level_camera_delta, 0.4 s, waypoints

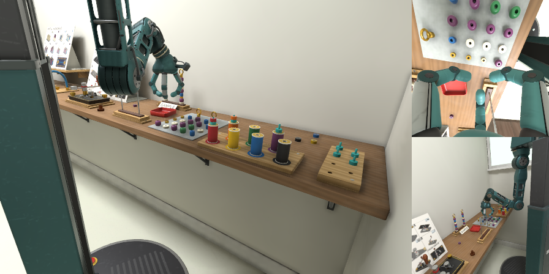R -149 175 868, 0 100 -2, -83 -1 -56, 37, tips 0 -27 137, 23 13 136, -23 13 137. Base. Camera 278, 1 36 93, 100 -3 0

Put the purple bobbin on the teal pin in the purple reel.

R397501633502463501499t500500500i500500500m500501500 B500500500
